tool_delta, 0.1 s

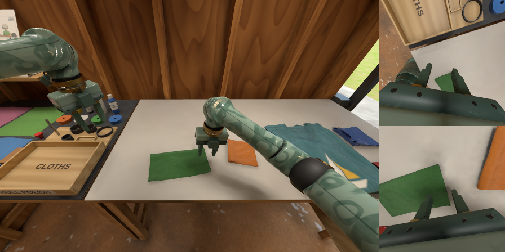R 71 437 348, -8 100 -1, 99 8 8, 47. L -316 277 347, 0 100 1, 50 -1 87, 48. Base. Head 0 40. Camera 1312, 0 65 76, 100 0 0

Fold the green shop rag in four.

R504497525503500494500 L500500500 B500500500
